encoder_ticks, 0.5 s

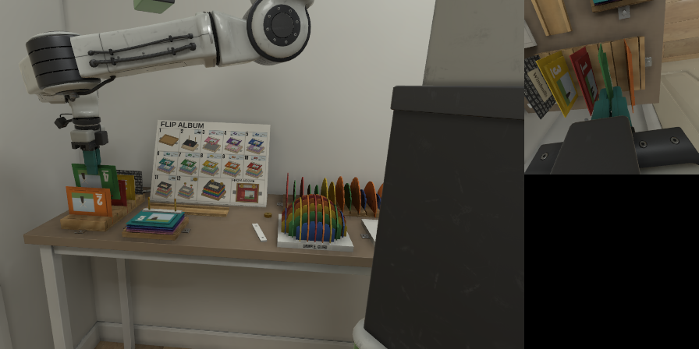R joints -74 79 95 73 -83 -78 122, 810 300 132, 7 -4 -100, -84 53 -9, 7. Torso joints 489. Base. Camera -217 330 372, 84 -49 -25, -49 -87 4
1209,2945,3130,2876,1100,1165,3442,7,489,0,0,2048

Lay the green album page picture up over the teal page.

1005,2854,3068,3096,1051,1279,3119,0,489,0,0,2048
